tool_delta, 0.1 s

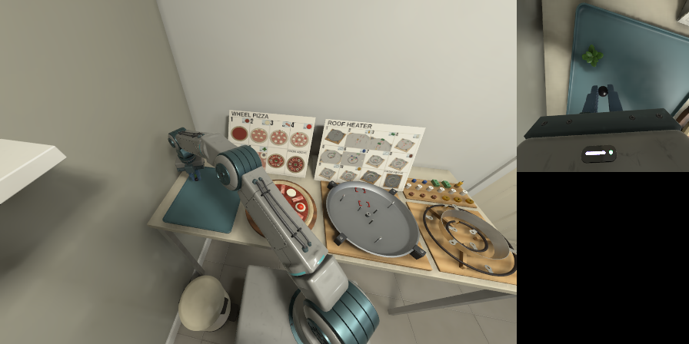R -295 612 545, 1 100 -1, 99 -1 16, 17. Base. Head 8 46. Camera 673, 0 72 69, 100 0 0

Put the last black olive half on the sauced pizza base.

R498506499500500500499 B500500500
